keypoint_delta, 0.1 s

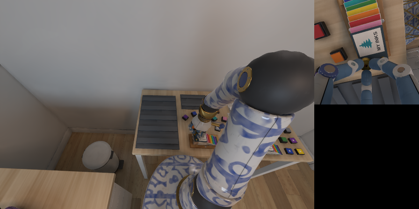R 215 660 333, 0 100 0, -74 0 -68, 11, tips 0 -14 146, 12 6 146, -12 7 146. Base. Camera 743, 0 78 63, 100 0 0

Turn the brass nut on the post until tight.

R499503500503500491501501509t500501501i500500500m500500500 B500500500
